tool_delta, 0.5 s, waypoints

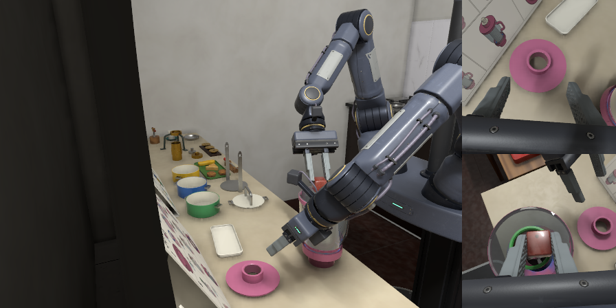R 214 330 804, 1 77 -64, -100 0 -2, 29. L 105 425 662, -48 76 43, 67 0 74, 70. Base. Camera 572, -1 31 95, 100 3 0

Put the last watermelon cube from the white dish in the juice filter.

R480484538503501496498 L500501500 B500500500
